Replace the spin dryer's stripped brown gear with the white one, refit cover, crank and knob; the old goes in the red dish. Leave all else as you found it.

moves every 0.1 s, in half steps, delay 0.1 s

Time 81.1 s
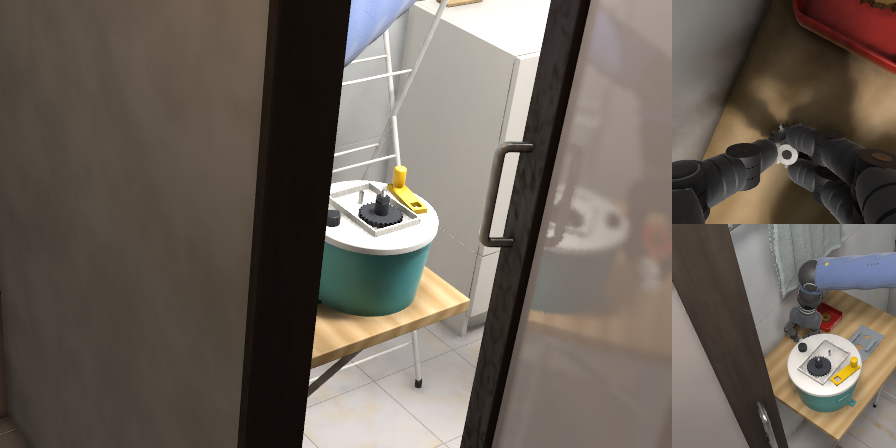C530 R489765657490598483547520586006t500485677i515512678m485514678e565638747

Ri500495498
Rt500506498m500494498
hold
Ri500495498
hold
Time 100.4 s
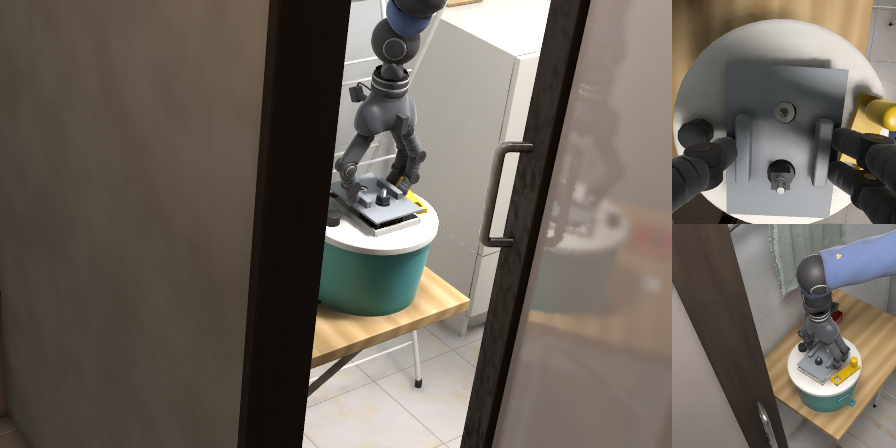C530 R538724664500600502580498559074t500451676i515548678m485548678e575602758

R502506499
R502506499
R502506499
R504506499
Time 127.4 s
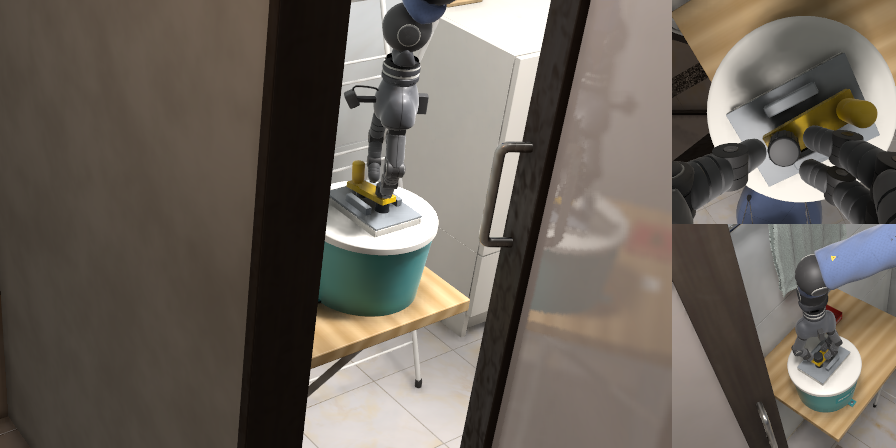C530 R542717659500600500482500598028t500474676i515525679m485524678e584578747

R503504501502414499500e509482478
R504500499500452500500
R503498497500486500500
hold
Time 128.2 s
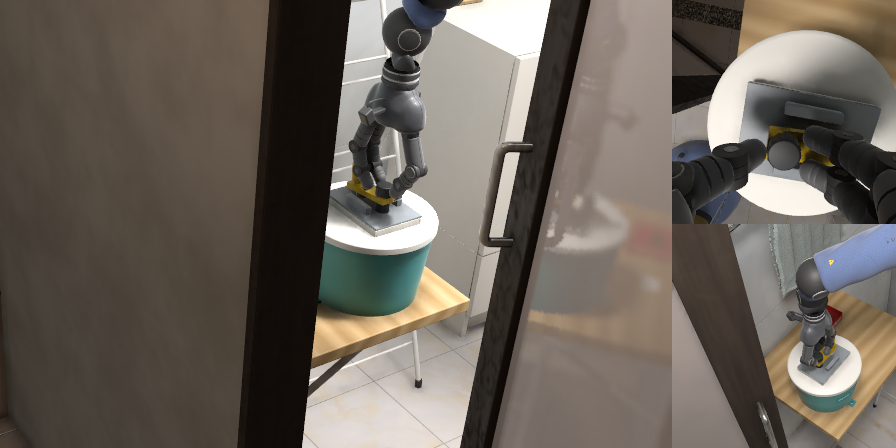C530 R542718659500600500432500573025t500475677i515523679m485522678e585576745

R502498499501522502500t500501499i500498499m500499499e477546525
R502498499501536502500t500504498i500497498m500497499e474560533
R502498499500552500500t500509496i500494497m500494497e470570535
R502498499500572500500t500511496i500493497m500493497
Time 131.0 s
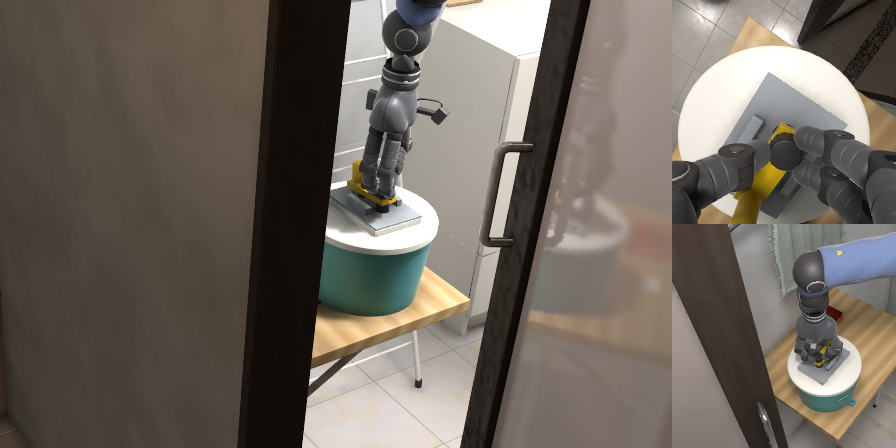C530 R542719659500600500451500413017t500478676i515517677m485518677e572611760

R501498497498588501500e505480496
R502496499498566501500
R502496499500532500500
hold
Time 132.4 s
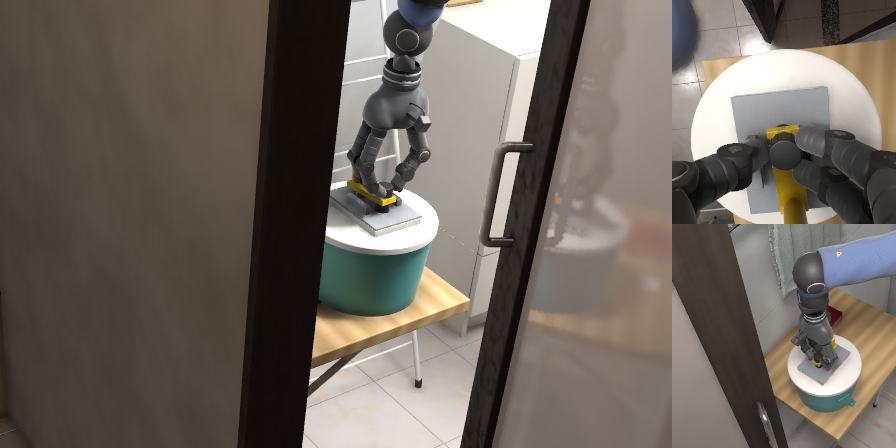C530 R542718659499600500412500453019t500476676i515518677m485518677e573607759

R503492501500448500500i500502500
R504490499500430500500e503488497
R504488499502414499500t500501500e505478492
R502490499502408499500i500501500m500501500e504482494
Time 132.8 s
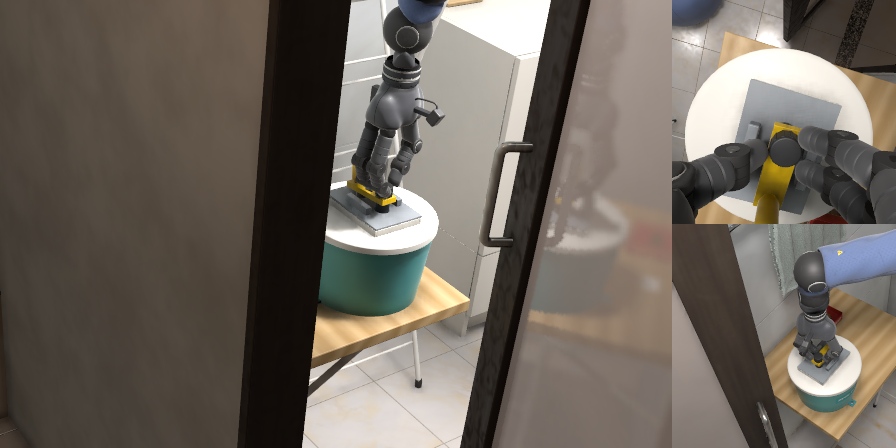C530 R542717659500600500449500414023t500475676i515521677m485521677e575603759

R502496499500406500500t500499500i500503500m500502500e503488497
R502496499500406500500m500503501
R502496499501408502500i500503501e504486494
R502496499501406502500m500502501
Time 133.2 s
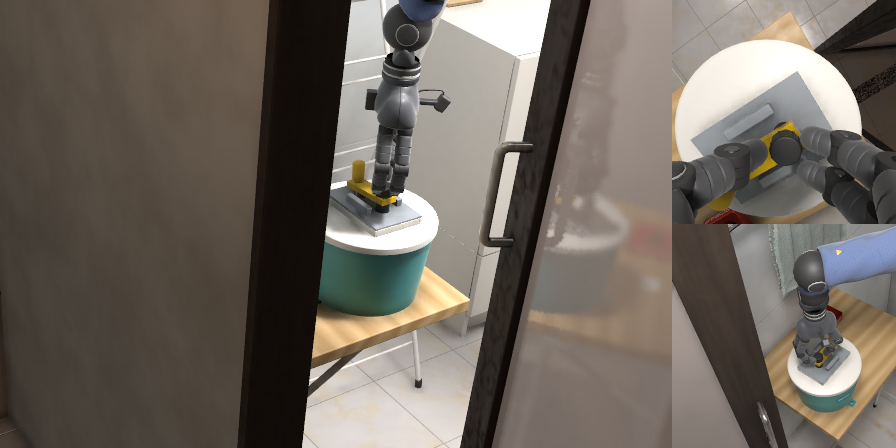C530 R542717660500600500509500400025t500475676i515523677m485523677e575601758

R502496499502406499500e505482490
R501496497502406499500
R501498497500408500500
R502498499500408500500e506482493
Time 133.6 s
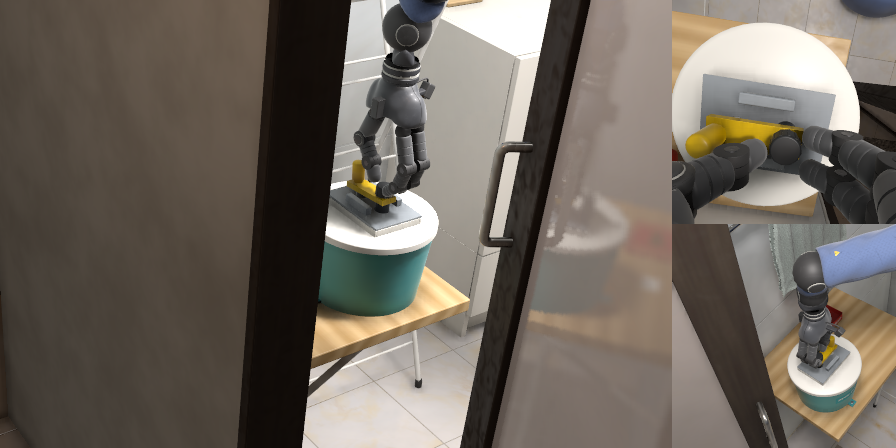C530 R541717659500600500573500431027t500474676i515525678m485524678e577596756

R503496501500406500500
R504494499501404502500
R503496497501404502500e506482487
R501496497500402500500
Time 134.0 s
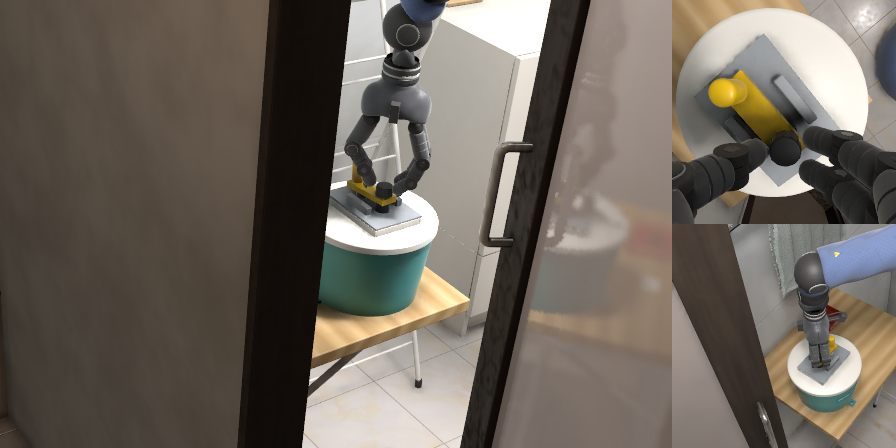C530 R541717659499600500600501506027t500474676i515525678m485524678e579590754

R503496497500402500500e506480487
R503498501503404501500
R504496499501402502500e507480485
R504498499500402500500
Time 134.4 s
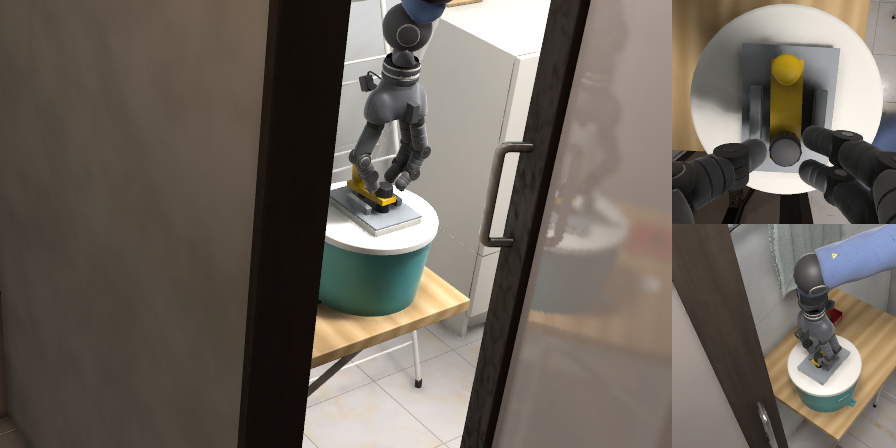C530 R541717659499600500568500573027t500474676i515525678m485524678e581585751

R504496499500404500500e509478484
R504496499500402500500
R504498499502402499500
R504500500502404499500e509480479
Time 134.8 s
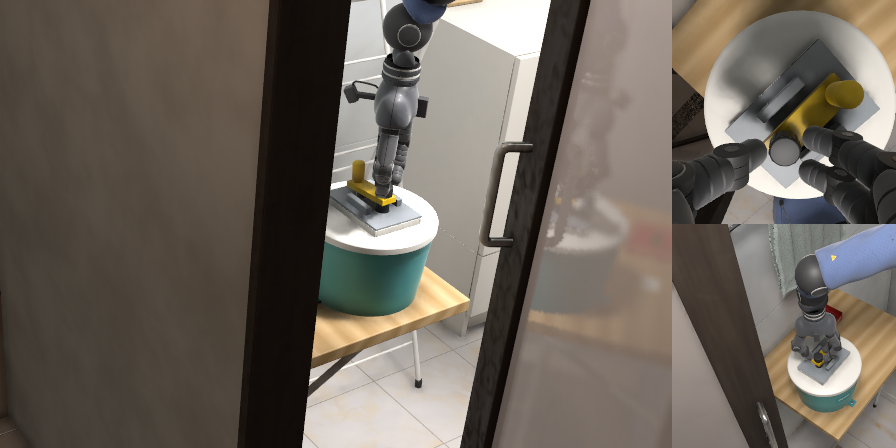C530 R541717659500600500510500600027t500474676i515525678m485524678e583580749

R504504500500404500500
R504504499500402500500
R502504499500414500500e507482478
R502502499500452500500
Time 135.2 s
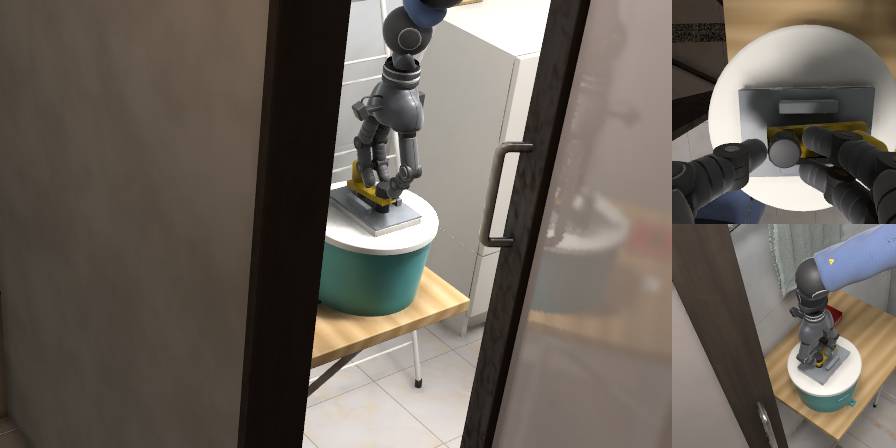C530 R542718659500600500441500580027t500474676i515525678m485524678e585575745

hold
hold
R503496501501504502500t500501500i500498500m500498500e492514507
R502496499501508502500t500504500i500495500m500495500e487524516
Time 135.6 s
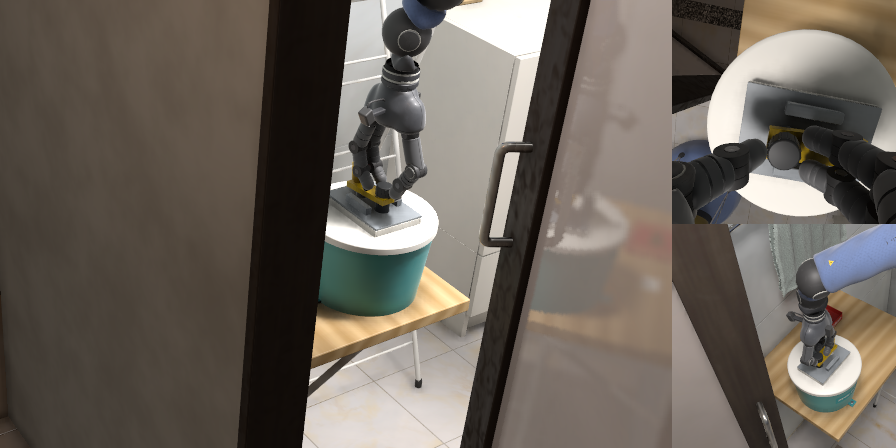C530 R542718659500600500431500572027t500474676i515525678m485524678e586573743

R504498499500516500500i500495500e483530517
R502498499500524500500t500499500i500495500m500495500e491516505
R502498499500536500500t500501499i500499499m500500499
R501496497500550500500t500505498i500497499m500498499
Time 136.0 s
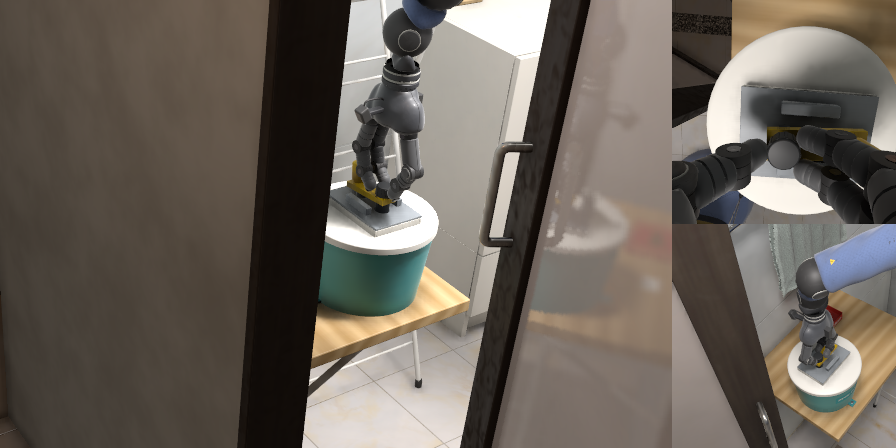C530 R542719659500600500442500582021t500475677i515519678m485519678e584577746

R502498499498572501500t500510497i500495498m500495498e487524511
R502498499498590501500t500512496i500493497m500493497
R502498499500596500500
R502498499500596500500i500494498m500493498e485532512
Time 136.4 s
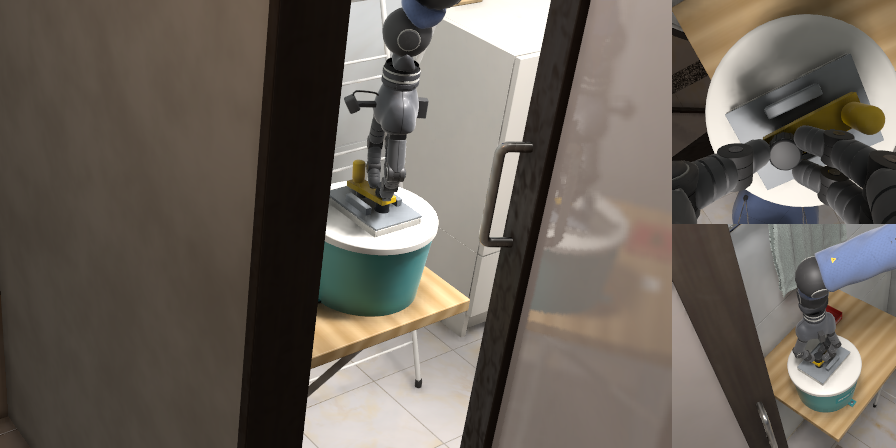C530 R542719659500600500497500600017t500478676i515517677m485518677e582581749

R502498499500598500500
R503496501500598500500e487530511
R503498501500598500500t500510497
R503498501500598500500e489530511
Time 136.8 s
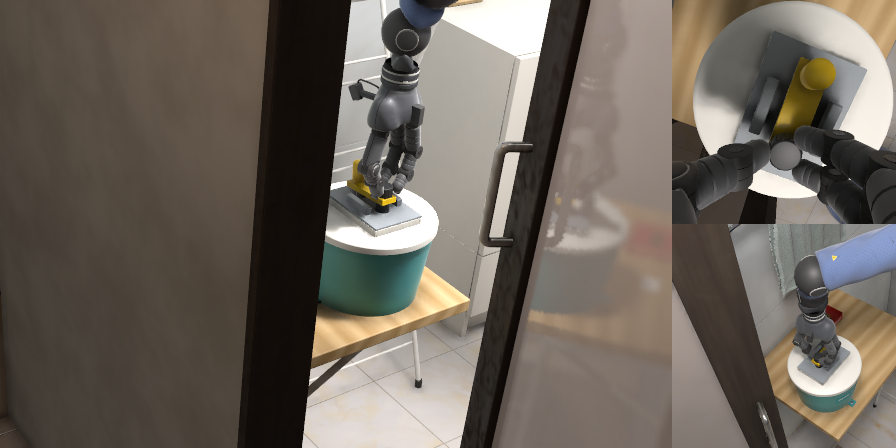C530 R541718659500600500566500575017t500478676i515517677m485518677e580587752

R503498501501598502500
R502498499501598502500e488530509
R503498501500598500500
R503498501498596501500e491526510
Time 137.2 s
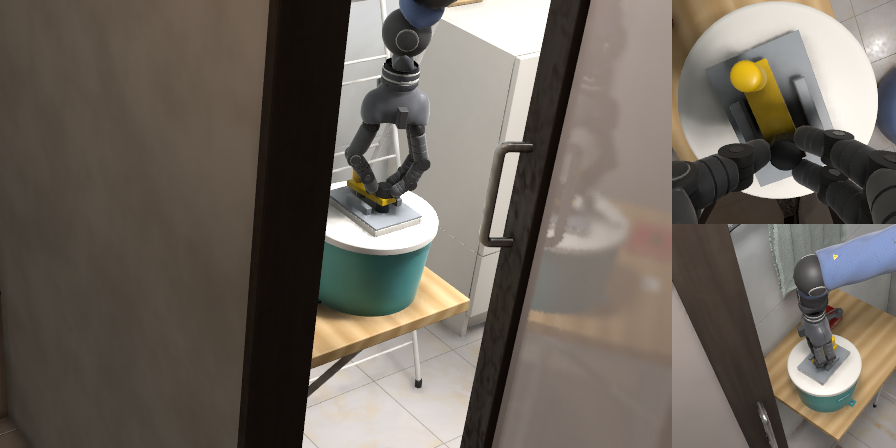C530 R541719659500600500600500500017t500478676i515517677m485518677e577594755

R504498499498594501500
R504498500500594500500e491524505
R503498501500594500500
R504498499500594500500e491526505
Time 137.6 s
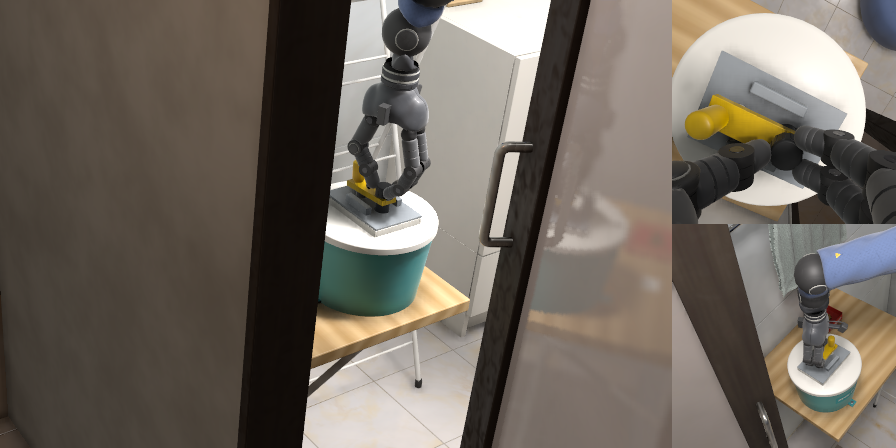C530 R541719660500600500581500441017t500479676i515518677m485518677e576597757

R504498499500594500500
R504498499500594500500e493522503
R504498499500592500500
R504498499500592500500e493522505
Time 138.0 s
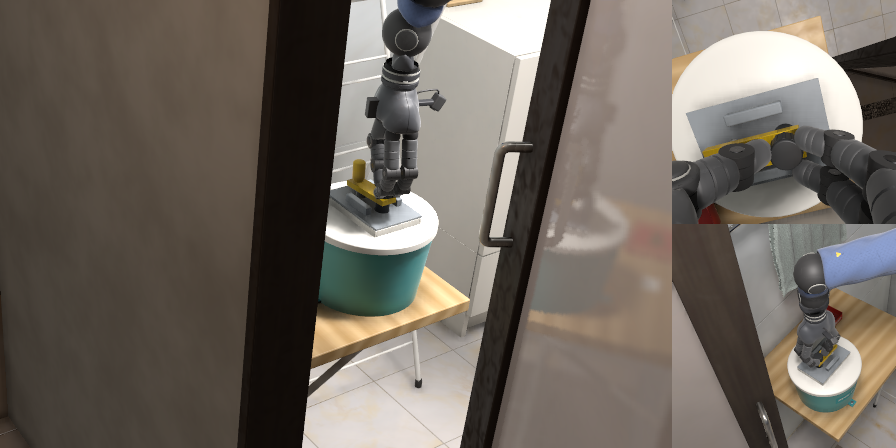C530 R542719660500600500522500402017t500479676i515518677m485518677e575602758

R504498499498594501500
R504498499500594500500e494520502
R502498499500594500500
R503498497500594500500
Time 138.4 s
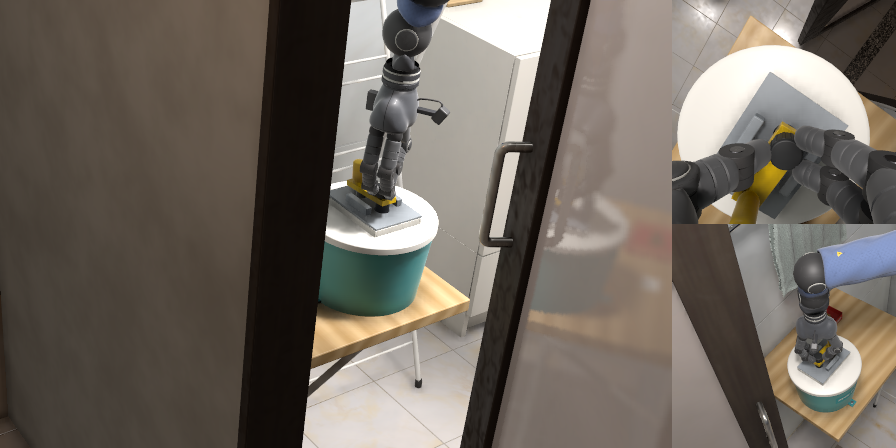C530 R542719660500600500453500412017t500478676i515518677m485518677e574606759

R504498499500594500500e495520504
R502498499500584500500
R502498499501548502500
R502498499501516502500
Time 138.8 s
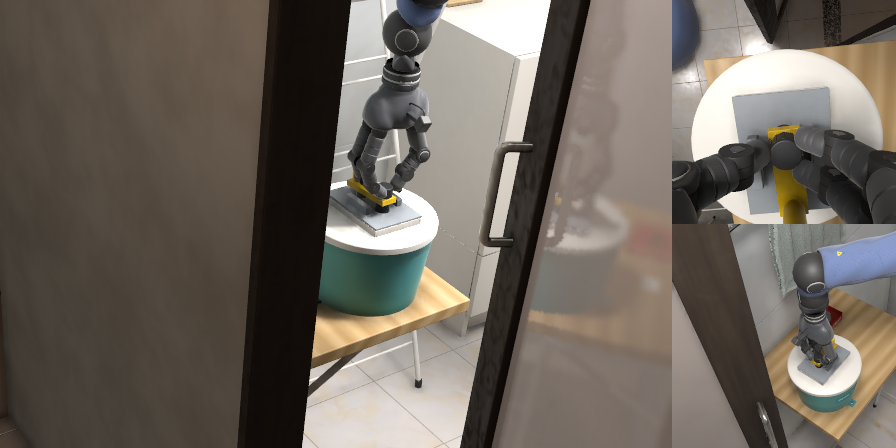C530 R542719659500600500409500458017t500478676i515518677m485518677e573610760

hold
hold
R502498499500494500500t500507498i500495499m500495498e501492497
R502498499500490500500t500502500i500499500m500498500e503484497
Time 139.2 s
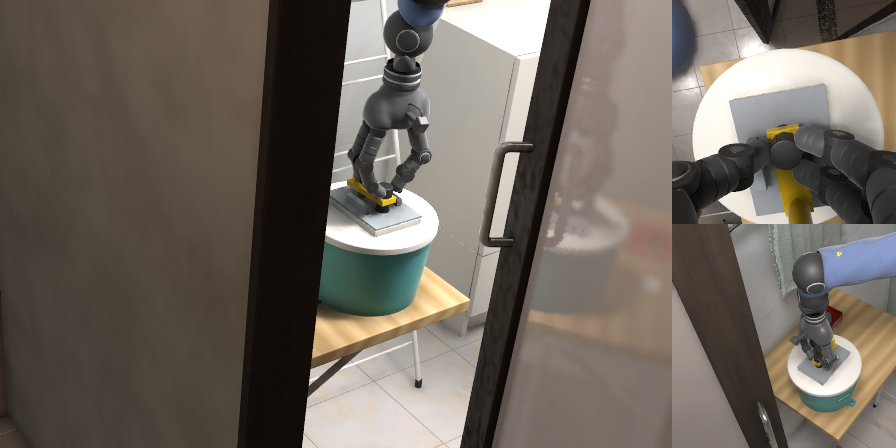C530 R542719659500600500408500461017t500478676i515518677m485518677e573610760

R502496499500484500500t500499500i500501500m500501500e503488497
R502496499500476500500t500498500i500502500m500503500
R502494499500464500500t500497500i500503500m500503500
R502492499500448500500m500503500
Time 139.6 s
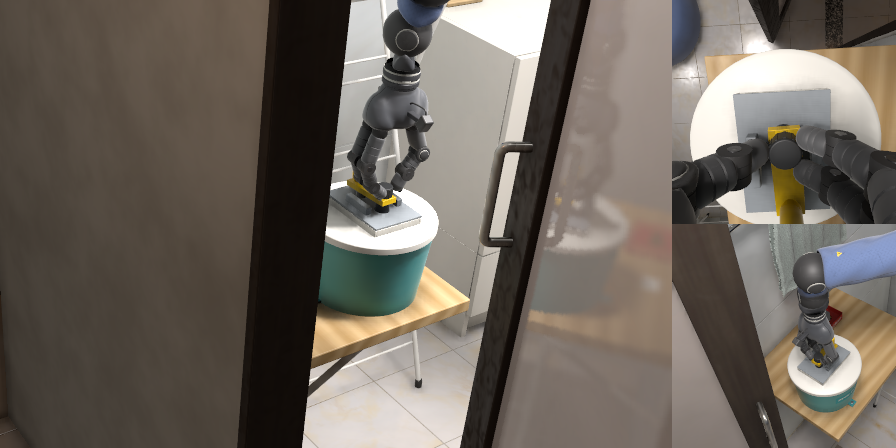C530 R542718659500600500417500444022t500475677i515520678m485520678e574607759

R502490499500428500500t500499499e504482494
R504488499501414502500t500501500i500502500m500503500e506476493
R504488499501408502500t500501500i500503500e505482496
R503494501502406499500t500500501e502488495
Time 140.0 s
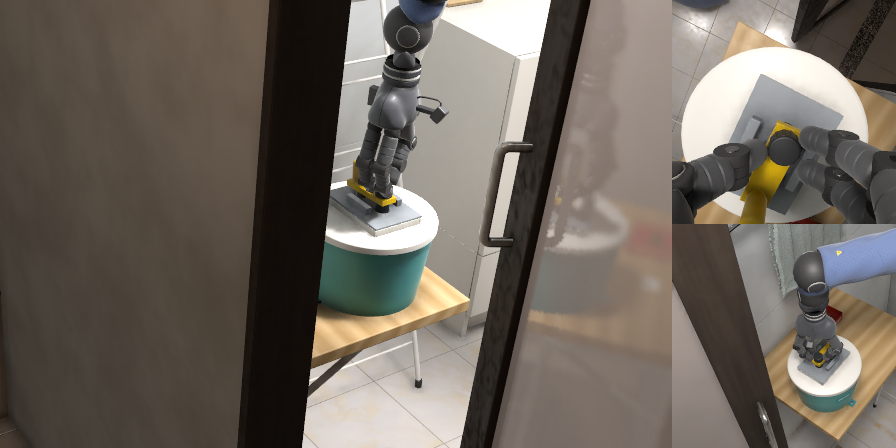C530 R542717659499600500457500410025t500475676i515522678m485523678e575603759

R501496502502408499500t500499500
R502498499500408500500e504486494
R501498497500406500500m500501500
R501496497500406500500e505482492
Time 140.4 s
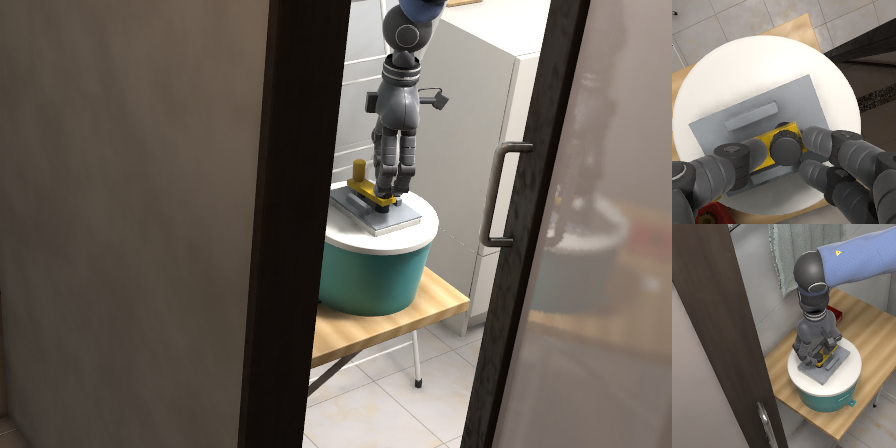C530 R542717660500600500527500404027t500474676i515524678m485524678e576599758

R502496499500406500500
R504496499501406502500
R502496499501408502500e505482490
R502496499502408499500
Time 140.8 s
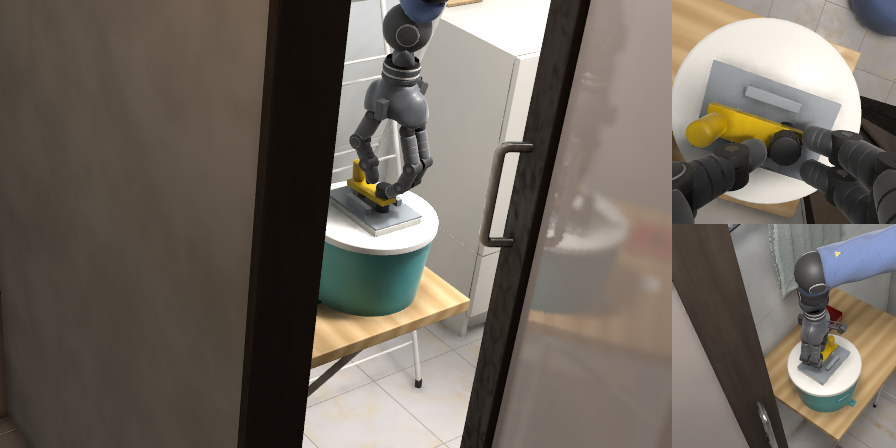C530 R541717659500600500584500446027t500474676i515524678m485525678e577595756

R503496497502404499500
R503496497500402500500e508480488
R502496499500404500500
R502496499501404502500
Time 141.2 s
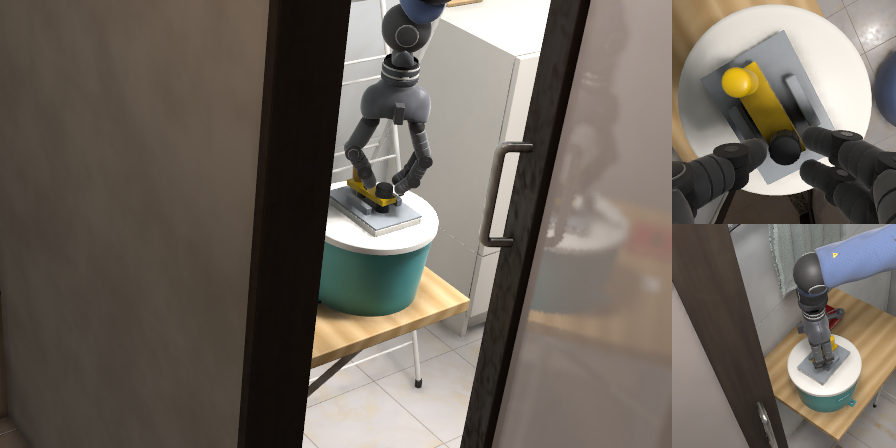C530 R541717659500600500599500516027t500474676i515524678m485525678e579589753

R504496499501402502500e508478486
R504498499500402500500
R504496499500402500500e509478484
R504496499500404500500
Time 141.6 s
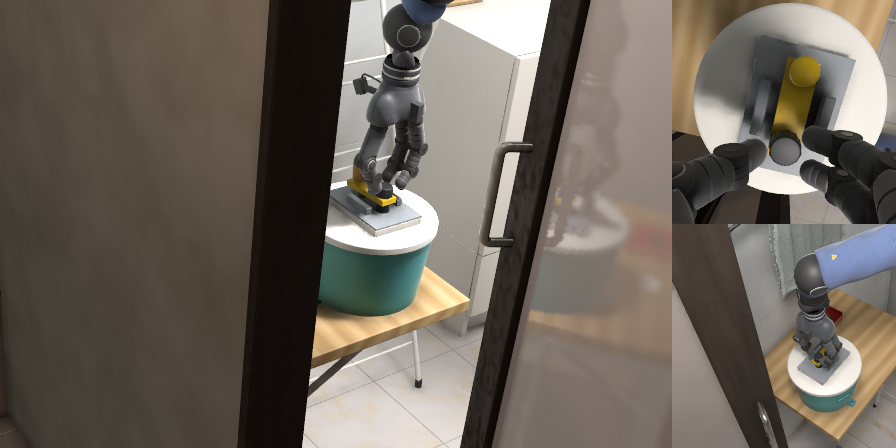C530 R541717659500600500561500579027t500474676i515524678m485525678e581584751

R504496499500404500500
R504498499500402500500e509476479
R504500500500402500500
R504502500501402502500
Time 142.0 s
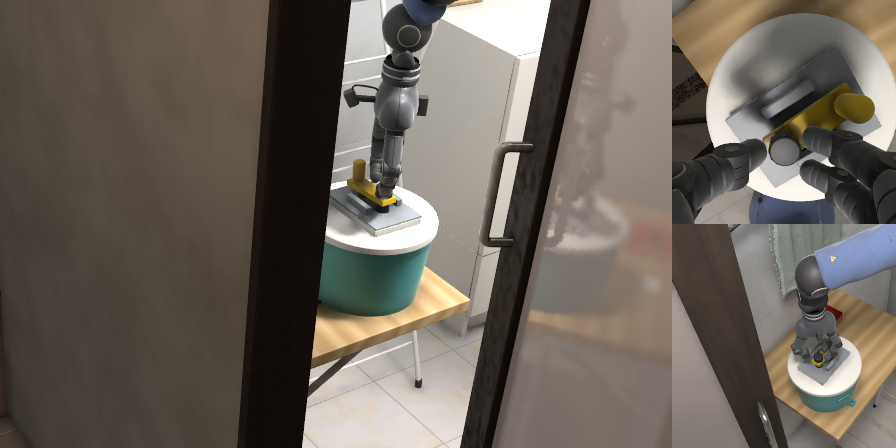C530 R542717659500600500491500600027t500474676i515524678m485525678e584578747

R503506501501402502500
R502506499502416499500e505484474
R502502499500454500500
R504498499500486500500
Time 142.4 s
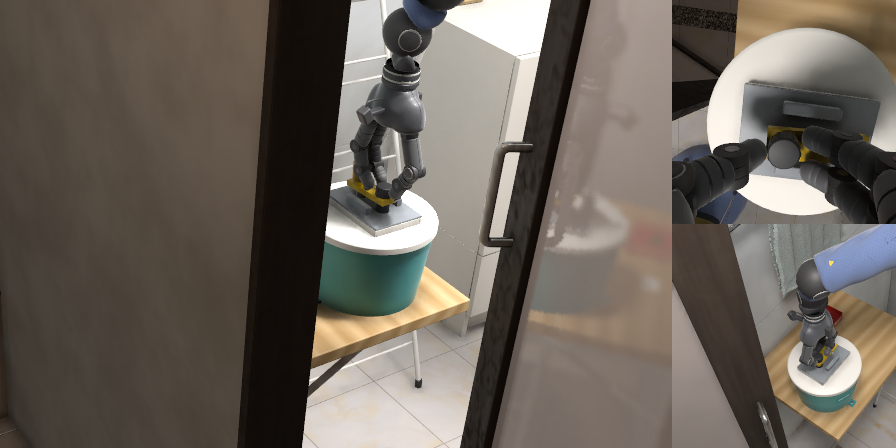C530 R542719659500600500432500573027t500474676i515524678m485525678e586573743

hold
R502496499
hold
hold
R503496497
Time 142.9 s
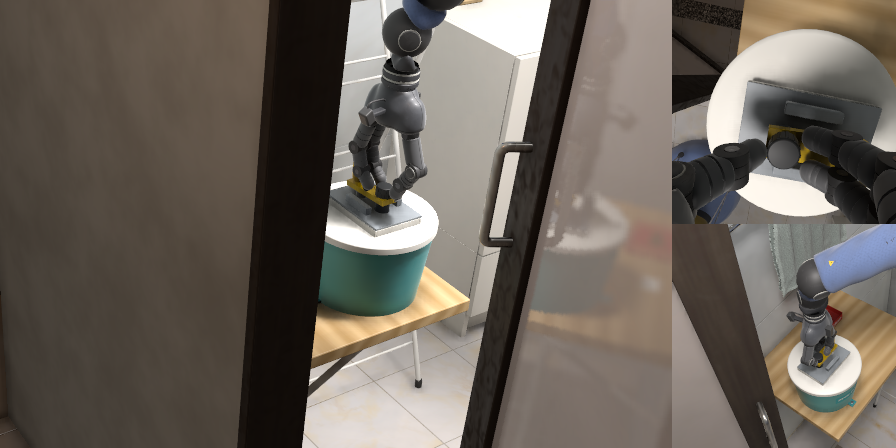C530 R542719659500600500430500572027t500474676i515524678m485525678e586572742

hold
hold
R502496499500504500500t500501500i500499500m500499500
R502496499500510500500t500504500i500496500m500496500e488522513
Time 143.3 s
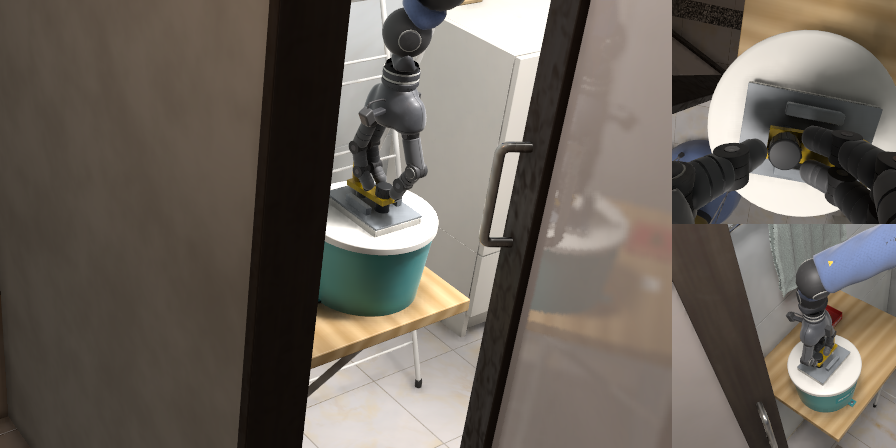C530 R542719659500600500431500572027t500474676i515524678m485525678e586572742

R504498499501516502500e481538524
R503498501501522502500t500504500i500496500m500496500e476548528
R502498499500536500500t500499500i500496500m500496500e472560534
R501498497500550500500i500496500m500496500e467574538
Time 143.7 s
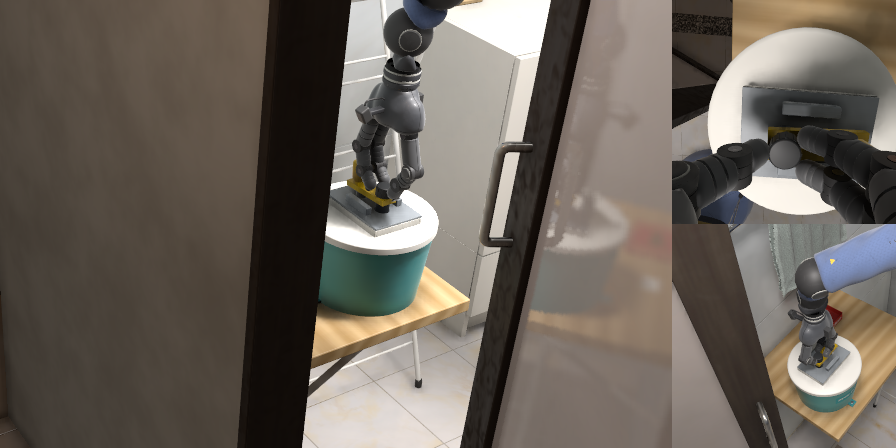C530 R542718659499600500442500582021t500476677i515520678m485521678e584578747

R502500499500570500500t500501499i500501500m500501500e465586539
R504498499500588500500t500514495i500493497m500492497
R504498499500594500500t500526489i500484493m500483493
R501496497500594500500t500533484i500476490m500476490
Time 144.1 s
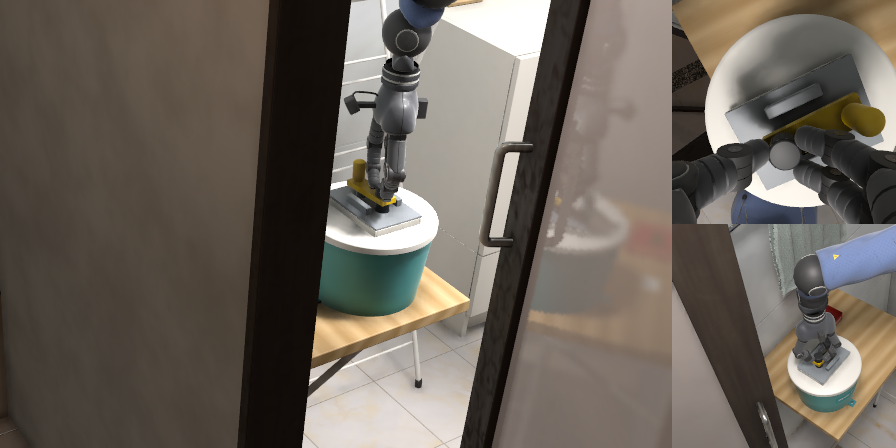C530 R542719659500600500496500600017t500478676i515518677m485518677e578593755

R502496499500594500500i500477490
R503496501500592500500i500476490m500477490e497508503
R503496501498588501500i500477490
R504496500501590502500e495514504
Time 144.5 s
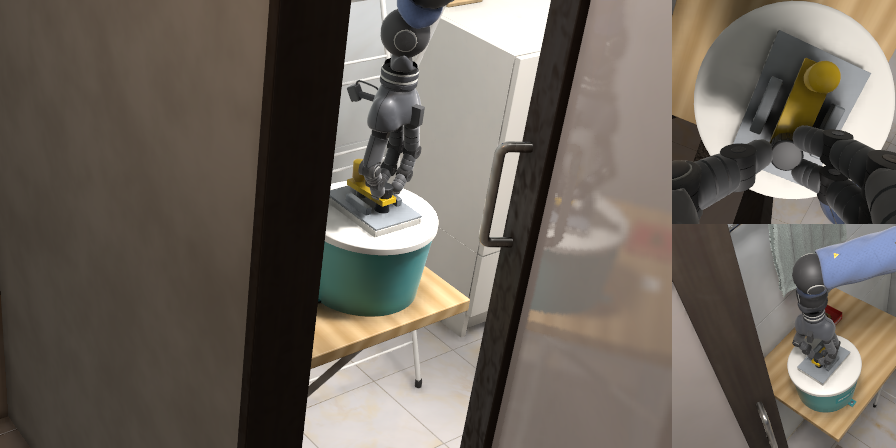C530 R541719659500600500562500578014t500480676i515517677m485518677e576597756

R504496500500594500500
R504496499500596500500e493522505
R504496500500596500500
R504496499500596500500e493522505
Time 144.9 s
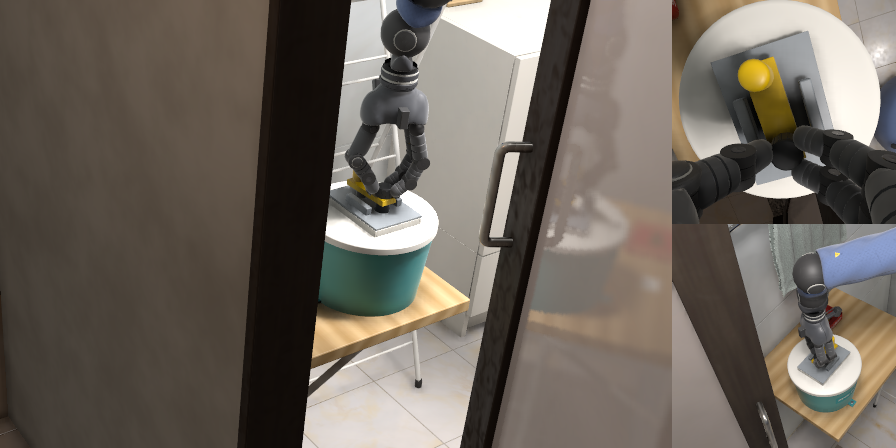C530 R541719659500600500598500518014t500480676i515517677m485517677e575601757

R504496499500596500500
R506496498499594503500e494520507
R506496498499594503500
R504496499500586500500e498506501
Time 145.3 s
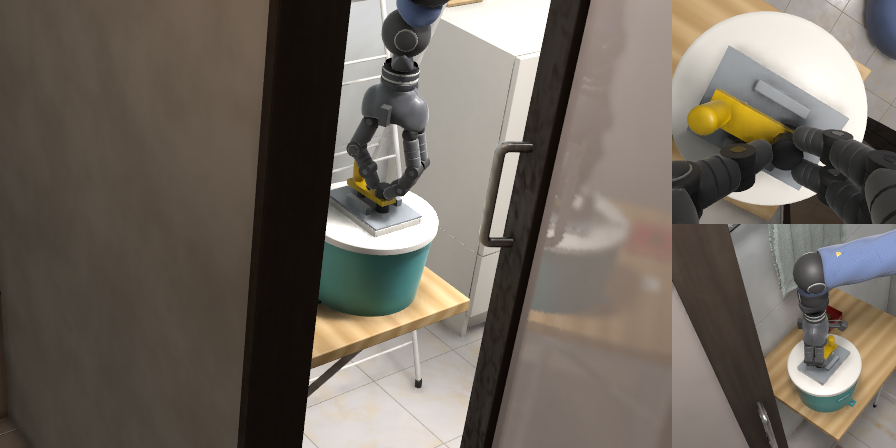C530 R541719660499600500585501448014t500480676i515516677m485517677e574605759

R503496497500568500500e504484492
R503496497500556500500e502488495
R503496497500550500500e504484494
R503496497500550500500e506480493
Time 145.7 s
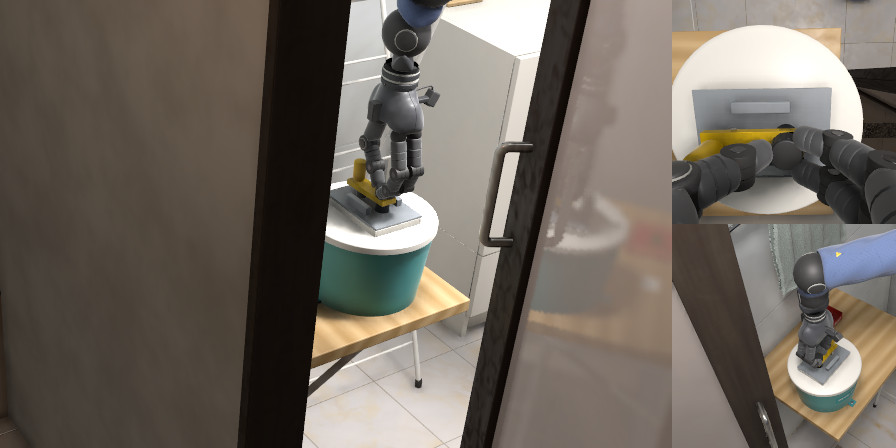C530 R541719660500600500548500413014t500480676i515516677m485517677e574604758

R503496497498550501500
R503496497498550501500
R503496497500550500500e496510500
R503496497501548502500
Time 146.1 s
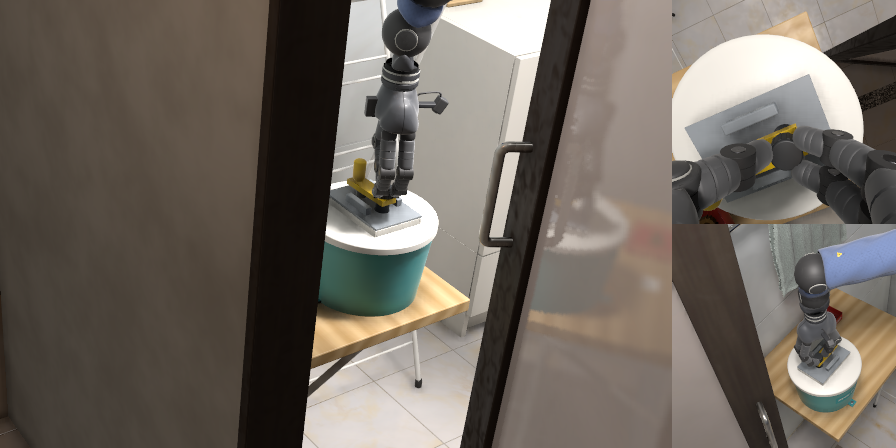C530 R542719660500600500512500401014t500480676i515516677m485517677e575602759

R503496497501548502500
R501496497500550500500e499502498
R501496497500550500500e505480492
R501496497500550500500
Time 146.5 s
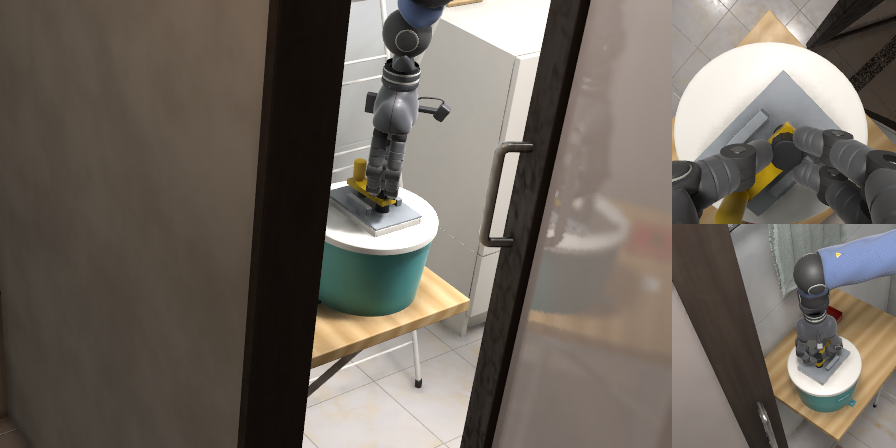C530 R542719660500600500474500403014t500480676i515516677m485517677e575603758

R501496497498550501500e498506501
R501496497498550501500
R501496497501550502500
R501496497501550502500
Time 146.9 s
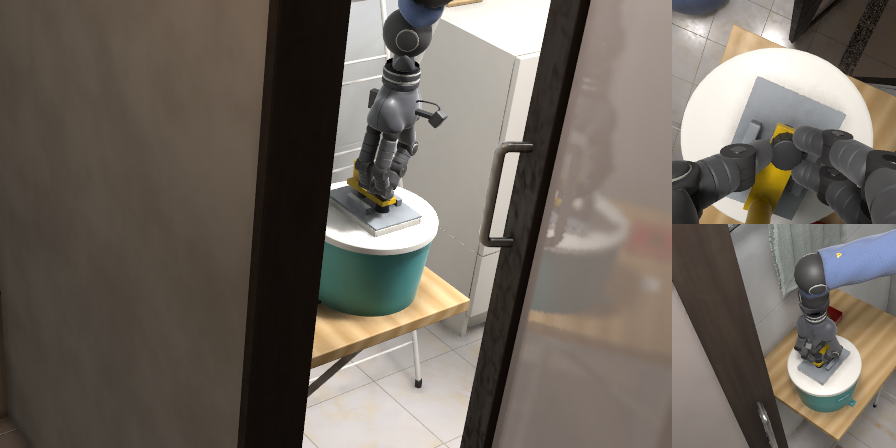C530 R542719660500600500436500423014t500480676i515516677m485517677e575602758

R501496497500550500500e496512501
R501496497500544500500
R501496497500530500500
R502496499500492500500
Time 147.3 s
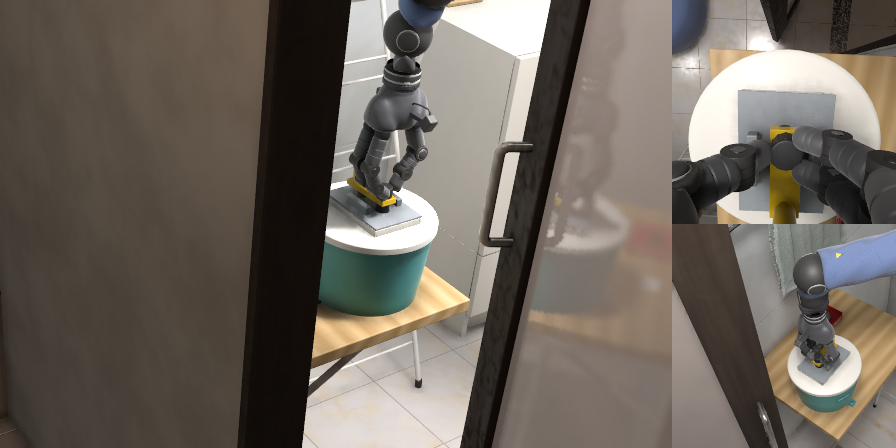C530 R542719659500600500417500444014t500480676i515516677m485518677e574604758

hold
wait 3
Rt500522490i500485493m500483493
R502494499t500507498i500495499m500495499
R502492499t500499500i500501500m500501500
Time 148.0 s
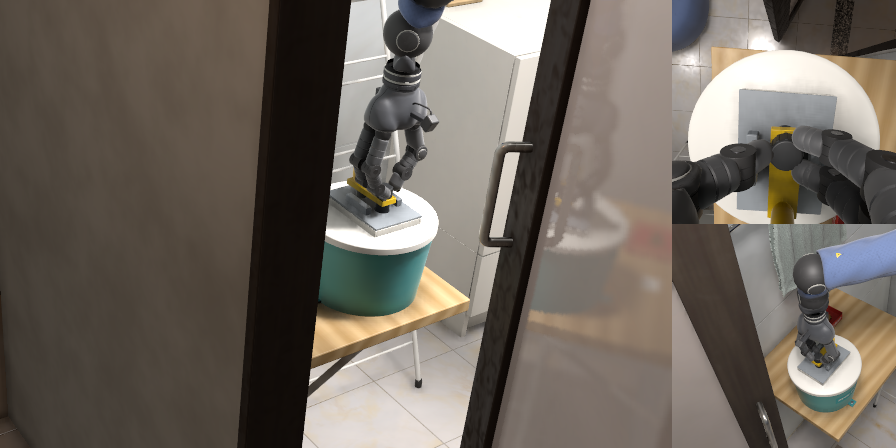C530 R542719659500600500420500440014t500480676i515516677m485518677e574604758

R502488499t500498500i500502500m500502500e502492499
R502476499t500497499i500503499m500503499e509474495
R504462500t500496499i500504499m500504499e516458496
R506446500498500505500t500487500i500515500m500514500e519458510
